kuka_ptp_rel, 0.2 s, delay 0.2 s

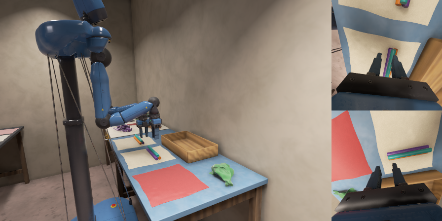R joints 5 -9 121 0 -112 -7, 367 -239 170, 0 0 -100, -4 100 0, 32. L joints -44 1 102 0 -103 -44, 341 -35 121, 0 0 -100, 100 4 0, 30. Torso joints 787. Base. Camera 14 -1353 541, 36 92 -17, 93 -37 -4

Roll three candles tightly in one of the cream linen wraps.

R: PTP_REL {A1 0.05, A2 0.09, A3 -0.13, A4 0.01, A5 0.01, A6 -0.04}
L: PTP_REL {A1 0.03, A2 0.09, A3 -0.14, A4 0.01, A5 0.02, A6 -0.03}
SET_base({forward -2.4, left 7.6, turn_left 0.00})
